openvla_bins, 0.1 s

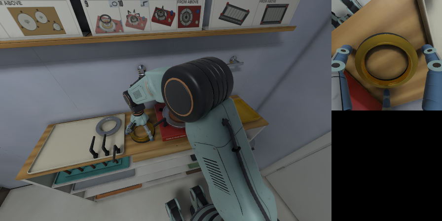R -140 116 679, 0 71 70, -69 -51 51, 142, tips 0 -89 143, 77 44 143, -77 45 143. Base. Head -23 45. Camera 584, 0 -71 -71

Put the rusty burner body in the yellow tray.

128 122 123 128 128 128 255 128 128 128 128 128 128 128 128 128 128 128 128 128 128
